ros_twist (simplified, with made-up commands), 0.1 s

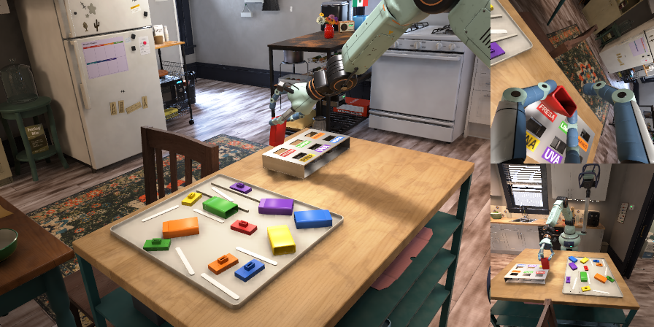R 745 -123 191, 82 7 -56, 29 -90 32, 50, tips 0 -36 147, 23 14 144, -32 19 146. Base. Camera -38 828 574, 64 -65 -40, -73 -68 -6

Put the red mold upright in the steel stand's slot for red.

twist: {linear: {x: 0.025, y: -0.094, z: -0.064}, angular: {x: 0.02, y: -0.07, z: 0.03}}
gripper: {position: 0.035}
thumb: {thumb_x: 0.000, thumb_y: 0.000, thumb_z: 0.000}
index: {index_x: 0.000, index_y: 0.000, index_z: 0.000}
middle: {middle_x: 0.000, middle_y: 0.000, middle_z: 0.000}
cmd_vel: {linear: {x: 0.000, y: 0.000}, angular: {z: 0.00}}
